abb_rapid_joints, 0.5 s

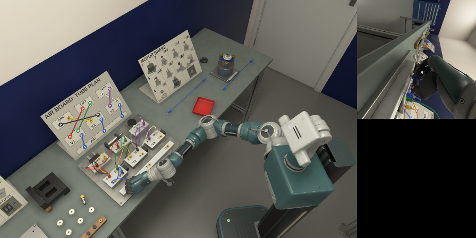R joints 50 39 -61 92 7 -42 -9, 713 -153 878, 73 -46 -51, 54 84 3, 2, tips 16 34 107, 19 56 108, 7 46 62, -10 43 56, -22 42 51. Torso joints 658. Base. Camera 533 428 2100, -7 -61 -79, -99 11 0
MoveAbsJ [50.1,39.1,-61.2,91.8,7.4,-42.5,-9.4], vmax, fine, tool0;
g_MoveTo 2.3;
Set_thumb [16.5,33.5,107.2];
Set_index [18.6,56.2,108.4];
Set_middle [6.7,45.5,62.2];
Set_ring [-10.1,42.9,56.0];
Set_little [-21.9,41.7,50.9];
Set_torso [657.8];
Set_base [0.0,0.0,0.0];

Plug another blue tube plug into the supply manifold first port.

MoveAbsJ [47.3,39.0,-59.6,90.7,4.2,-38.9,-6.6], vmax, fine, tool0;
g_MoveTo 0.0;
Set_thumb [19.6,53.5,94.2];
Set_index [22.5,37.2,95.4];
Set_middle [6.7,45.2,62.5];
Set_ring [-10.3,42.4,56.2];
Set_little [-21.4,41.6,51.0];
Set_base [0.1,0.0,0.0];
